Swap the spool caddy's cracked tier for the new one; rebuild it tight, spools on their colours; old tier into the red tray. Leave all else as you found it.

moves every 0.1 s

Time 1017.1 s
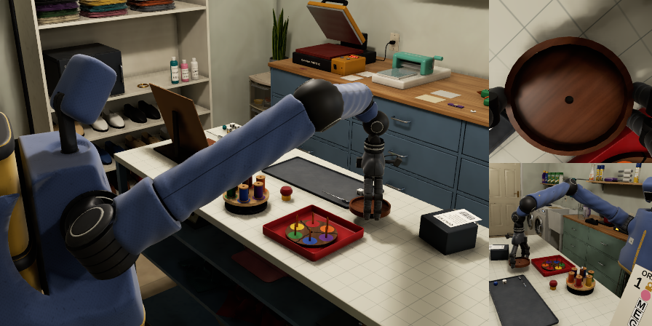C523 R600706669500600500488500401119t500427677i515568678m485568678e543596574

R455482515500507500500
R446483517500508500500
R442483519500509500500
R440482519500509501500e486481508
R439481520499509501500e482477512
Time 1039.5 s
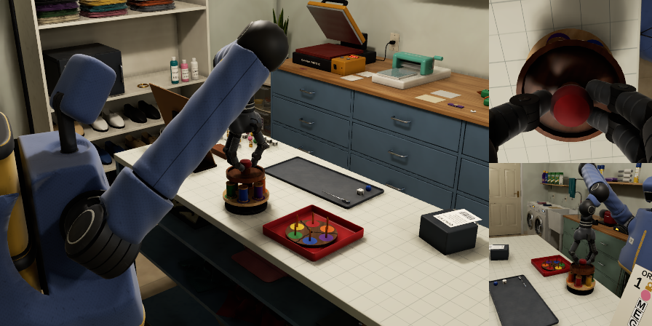C523 R504683699500600500408500461031t500471676i515524677m485527678e513567591

R497498502500551499500
R497498503500552500500e514517504
R497498503500551500500t500527490
R498498503500550499500
R498498503500550499500
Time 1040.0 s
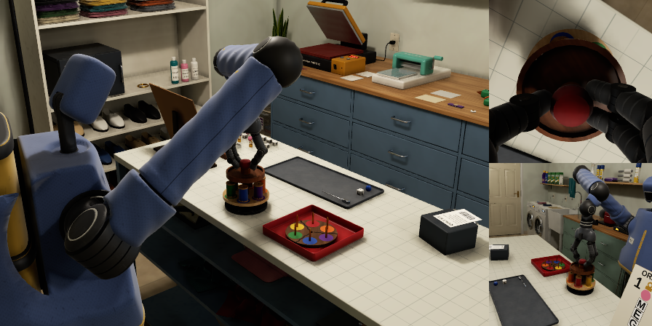C523 R503683698500600500415500553031t500471676i515524677m485527678e522576591

R499498503500550499500e509515505
R499499502500549499500t500526490i500483494m500479493
R499499502500549499500
R500498502500550500500e509514505
R500499502499548500500
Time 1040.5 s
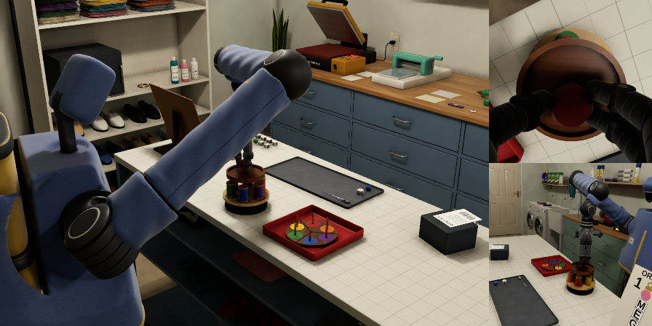C523 R503683699499600500491500600032t500471676i515524677m485527678e527584592

R500499502499545499500e499500503
R500499501500543499500t500524491i500484495m500481493e496495501
R500499501500532499500t500512497i500492498m500491498e497496500
R501499500500515500500t500499500i500500501m500500501e496496500
Rt500499500i500502500m500502500
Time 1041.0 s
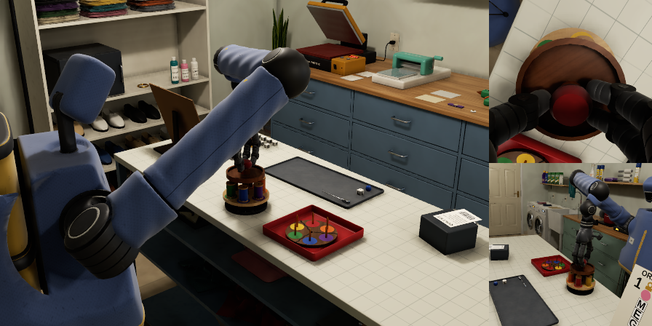C523 R503683699500600500544500590035t500469677i515525678m485528678e527583593

R501499500t500498500i500503500m500503500
Rt500498499i500503499m500504499
Rt500496500i500506500m500505500
Ri500507500
Rt500498500i500504500
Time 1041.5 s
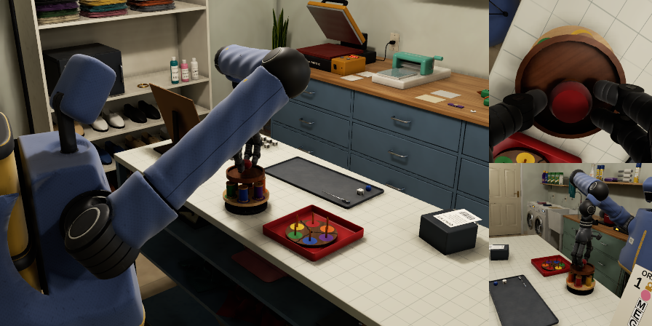C523 R504683699500600500543500590046t500465677i515533678m485533678e526583592

Rt500500499
Rt500501500
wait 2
R498499500500497500500
R498499500500480500500e495493501
R499499501500461500500
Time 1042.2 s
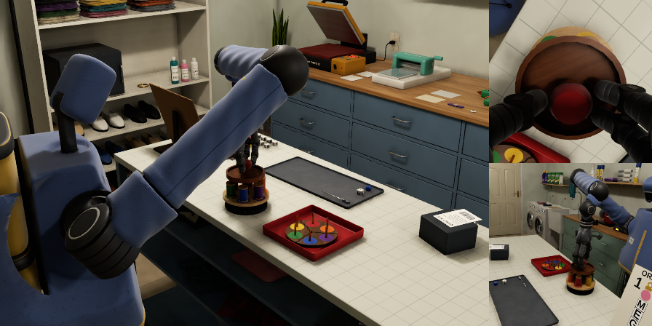C523 R504683699500600500524500597045t500465677i515533678m485533678e525581592

R498498501500452500500
R499499500500450500500e488486499
R499499500500450500500
R499498500500449500500e486484499
R499499501500449500500
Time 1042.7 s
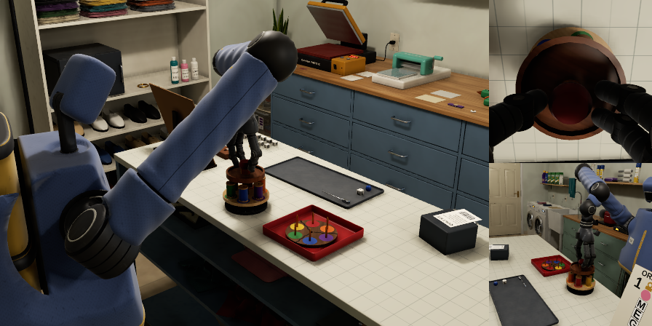C523 R503683699500600500436500577045t500465677i515533678m485533678e519573592

R499499501500449500500e485485500
R499499501500448500500
R498498500500448500500e483484500
R498499500500448500500
R499499500500448501500e482485501
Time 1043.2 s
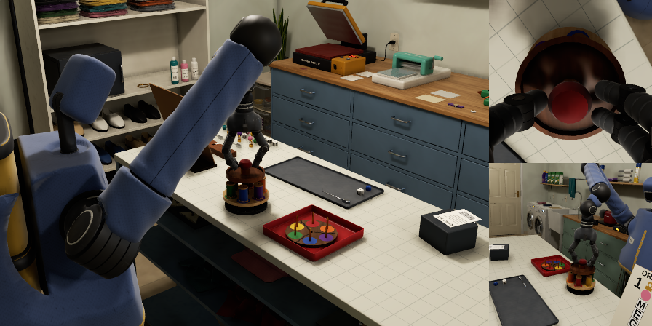C523 R503683699500600500400500491045t500465677i515533678m485533678e509564591

R499499501500449501500
R499498501500449500500
R499499500500447500500e479485503
R499499500500446500500
R499499500501446500500e477485503
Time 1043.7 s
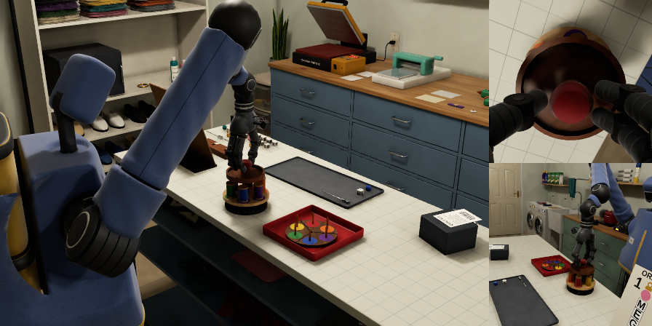C523 R503683699500600499453500412045t500465677i515533678m485533678e498555592

R499499501500446501500
R499499500500446501500
R499499500500447500500
R499499500501446500500e474489506
R498498501500446501500
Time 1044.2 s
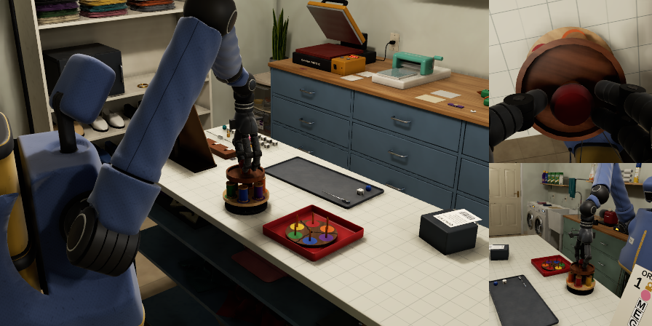C523 R503683699500600500549500413045t500465677i515533678m485533678e484548594

R498498500500446501500
R499499501500445500500
R499499500500445500500e473493509
R499499500500450501500
R499499500500456501500e493499504
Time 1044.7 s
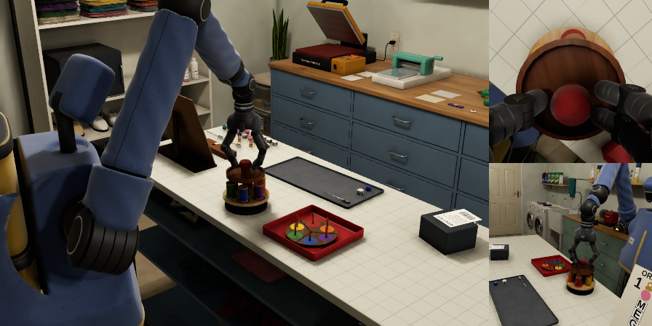C523 R503683699500600499600500492045t500465677i515533678m485533678e469543598

R500499500501464501500t500505500i500496500m500495500
R500499500501480500500e504501500
R499499500500494500500t500506500i500496500m500495500
Rt500500499i500496500m500495500
Ri500496500m500495500
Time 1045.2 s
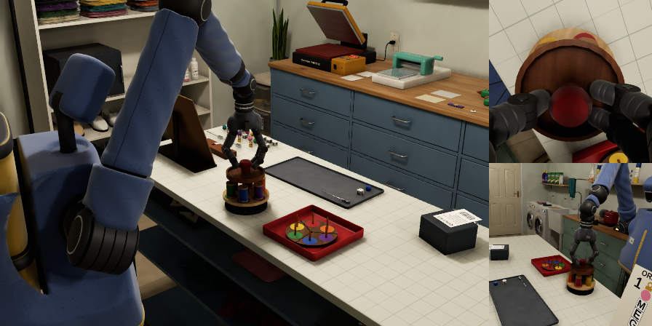C523 R503683700500600500598500518037t500468677i515528678m485528678e469543598

Ri500496501m500500499
Rt500509498i500496499m500495498
Rt500522494i500488496m500486496
Rt500531488i500480492m500477492
Rt500531487i500480492m500475491
Rt500531487i500479492m500474491
hold
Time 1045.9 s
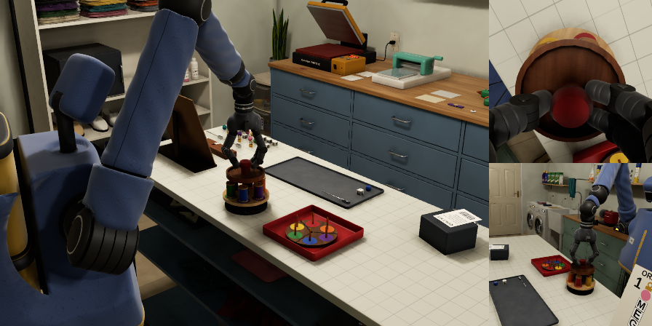C523 R503683700500600500598500518031t500471676i515523677m485527678e469543598

hold
R499498500500524499500i500480492m500475491
R499498500500547499500
R500498499500555500500t500529488i500480493
R499498499501555500500
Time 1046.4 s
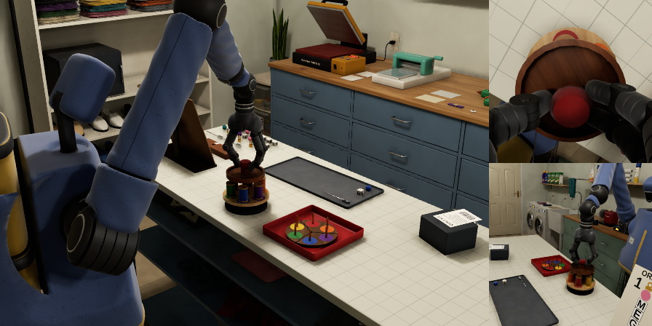C523 R503683700500600500589500455031t500472676i515524677m485527678e478546596

R498498499500555499500
R498498499500554499500
R497498499500554500500
R497498499500554500500t500528489i500481493e526515497
R496498500500554499500
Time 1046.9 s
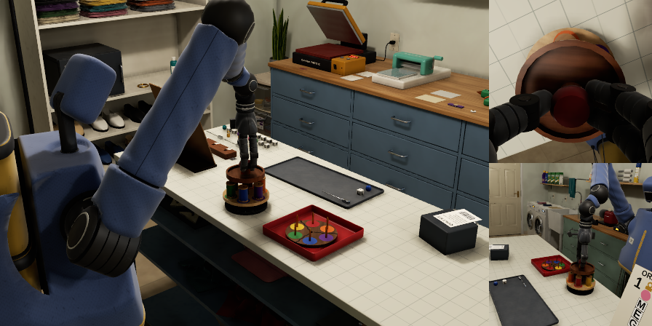C523 R504684699500600500509500400031t500472676i515524677m485527678e493552592

R496498500500554499500
R496498501500554500500m500476492
R496499501500553500500e522517502
R496498501500552500500e519516502
R495498502500552499500
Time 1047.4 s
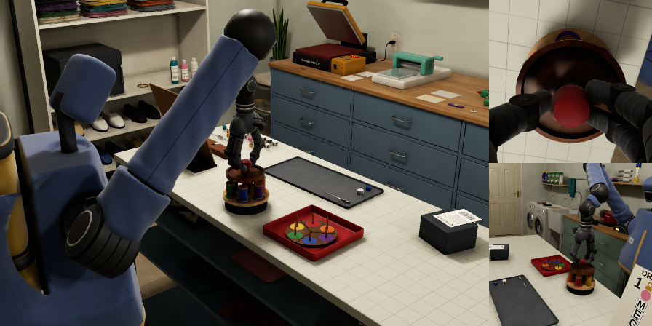C523 R504684699500600500422500438031t500471676i515524677m485527678e506560591

R496498502500552499500t500527489
R497499503500552500500
R497499503500552500500i500482493e517518504
R497499503500551500500
R497498503500551499500
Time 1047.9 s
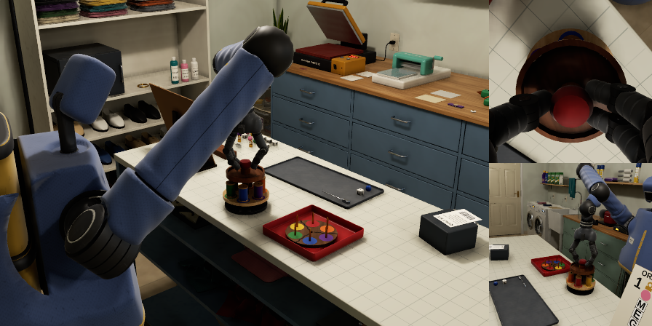C523 R503684698500600500404500529031t500471676i515524677m485527678e516570591

R498499503500552499500e514518505
R498499503500551499500
R499499503500550500500
R500498503500550500500e511516504
R500498503500550499500
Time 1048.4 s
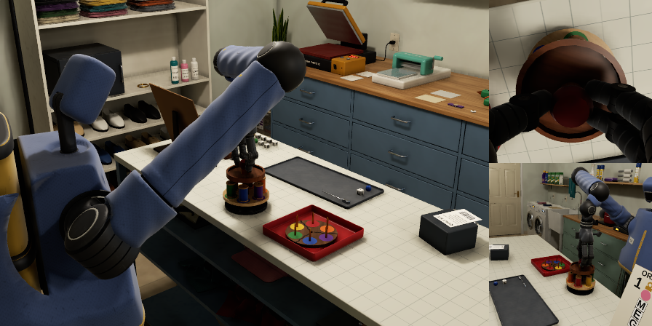C523 R503684699500600500467500594031t500471676i515524677m485527678e524579592

R499499502500550499500
R500499502500550500500e509514504
R501499502500549500500t500526490i500483494m500478492
R500498501500535499500t500512497i500492498m500490498e503507504
R500499501500515499500t500499500i500501500m500500501e497498502
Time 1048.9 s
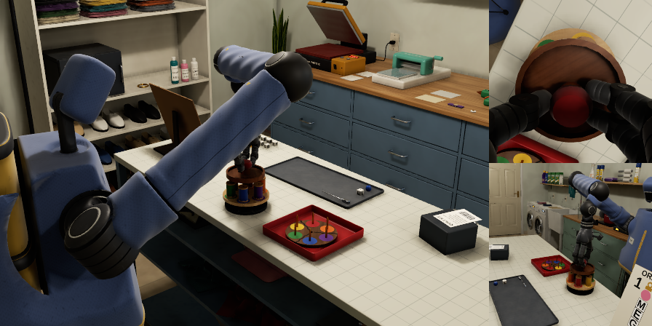C523 R503684699500600500543500590032t500470676i515524677m485527678e528585593

Rt500498500i500502500m500502500
R501499500500500500500t500498500i500503500m500503500
Rt500498500i500504500m500504500
Rt500497500m500504500
hold
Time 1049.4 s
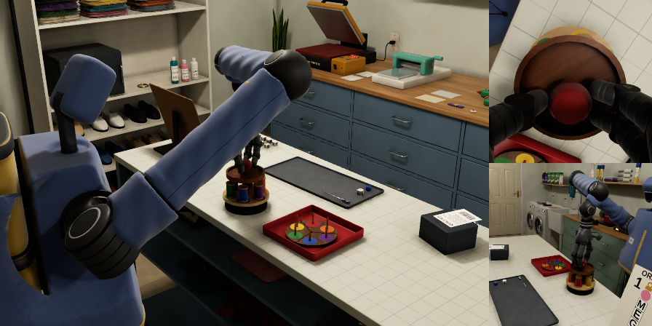C523 R504684699500600500543500590042t500465677i515529677m485532678e527584593

Ri500503500
Rt500501500i500504500m500501500
Rt500501500
Rm500501500
hold
Rt500499500
Ri500501501
hold
R498499500500485500500
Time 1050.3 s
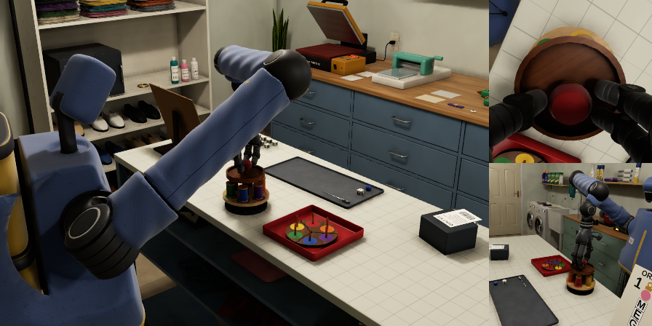C523 R503684699500600500543500590046t500465677i515534678m485533678e527584593

R498499501499465500500e492489500
R499498501499454500500
R499499501500451500500e489486499
R499499500500450501500
R499499500500450501500e489486498
